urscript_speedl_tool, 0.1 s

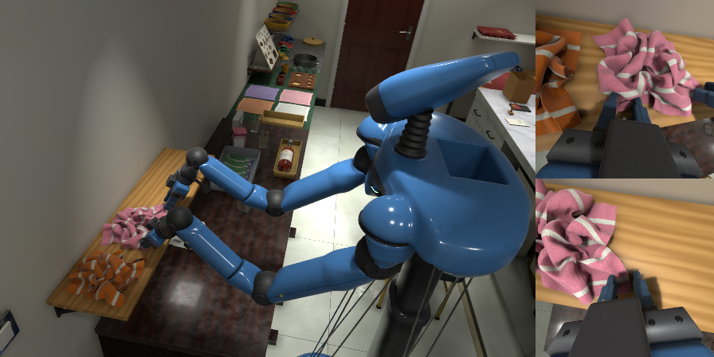R -291 937 1150, -48 87 -3, -16 -6 99, 31. L -315 934 955, -54 75 38, 42 -15 90, 29. Base. Camera 1247, 4 57 82, 100 -7 0

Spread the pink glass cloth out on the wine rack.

speedl(in_tool([-0.034, 0.094, -0.012, -0.14, -0.01, 0.22]), a=5) # right
rq_move(172) # right
speedl(in_tool([0.000, 0.000, 0.000, 0.00, 0.00, 0.00]), a=5) # left
rq_move(177) # left
set_base([0.000, 0.000, 0.00])
